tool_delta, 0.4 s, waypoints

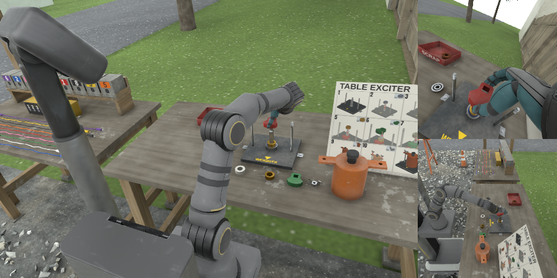R 162 562 944, -38 91 18, 42 0 91, 49, tips 13 9 104, 20 70 105, 5 71 105. Base. Camera 1532, -7 54 84, 99 13 0

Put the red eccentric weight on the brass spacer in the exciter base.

R487499529500500500485t502525495i499487498m500487497 B500500500
